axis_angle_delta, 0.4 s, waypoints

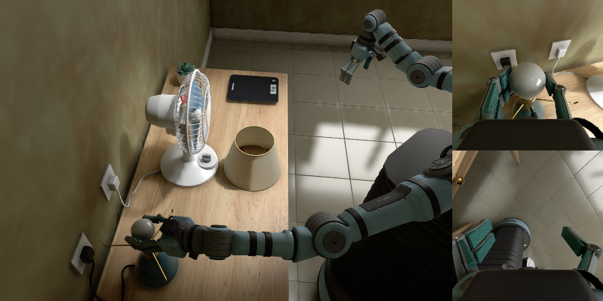R 551 -212 159, 0 0 -100, 0 -100 0, 120. L 457 781 226, 79 44 -43, 49 -87 0, 58. Camera 0 880 1047, 50 -40 -77, -63 -78 0

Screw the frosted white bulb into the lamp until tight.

right position: 0.1 0.0 -0.1
left position: 0.0 0.0 0.1; rotation: 0.31 -0.48 -0.82 2.0; gripper: 7.3
